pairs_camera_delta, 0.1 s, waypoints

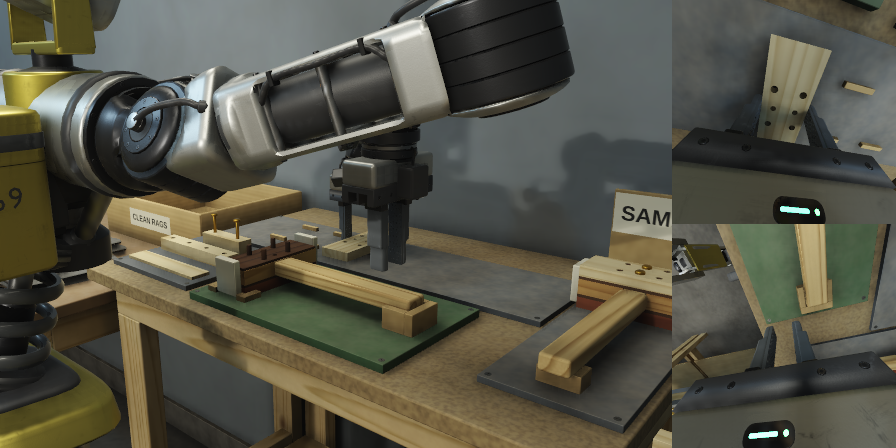R 62 39 774, 1 97 26, 68 -20 71, 24. L 46 31 1188, 1 97 26, -76 -16 63, 58. Base. Camera 1220, -1 -97 -26

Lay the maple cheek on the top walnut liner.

R: position x=+0 y=+0 z=+0 rotation rx=-0.1 ry=+0.0 rz=+0.0 | L: position x=-16 y=-41 z=-29 rotation rx=+0.0 ry=+0.0 rz=-0.1 grip=-10 | base forward=+0 left=+0 turn_left=+0.0
